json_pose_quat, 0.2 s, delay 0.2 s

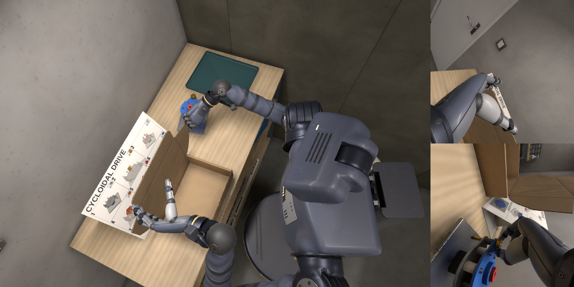R 490 -408 103, 71 -23 -67, 31 95 0, 9, tips 14 30 124, 16 63 125, 7 45 63, -10 42 56, -22 42 51. L 491 7 448, 54 -84 -5, -80 -53 27, 96, tips 15 12 123, 21 -106 124, 4 -106 125, -13 -107 122, -28 -104 102. Base. Camera 232 179 1198, 11 -39 -91, -99 -3 -11
{"right": {"position": [0.490, -0.408, 0.103], "rotation": [0.403, 0.144, 0.902, -0.063], "gripper": 0.009, "thumb": [0.014, 0.030, 0.124], "index": [0.016, 0.063, 0.125], "middle": [0.007, 0.045, 0.063], "ring": [-0.010, 0.042, 0.056], "little": [-0.022, 0.042, 0.051]}, "left": {"position": [0.491, 0.007, 0.448], "rotation": [0.409, 0.678, -0.259, 0.552], "gripper": 0.096, "thumb": [0.015, 0.012, 0.123], "index": [0.021, -0.106, 0.124], "middle": [0.004, -0.106, 0.125], "ring": [-0.013, -0.107, 0.122], "little": [-0.028, -0.104, 0.102]}, "base": [0.000, 0.000, 0.000]}

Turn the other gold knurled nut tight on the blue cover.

{"right": {"position": [0.490, -0.407, 0.104], "rotation": [0.397, 0.205, 0.890, -0.093], "gripper": 0.000, "thumb": [0.020, 0.068, 0.106], "index": [0.022, 0.028, 0.106], "ring": [-0.010, 0.043, 0.056], "little": [-0.021, 0.041, 0.051]}}
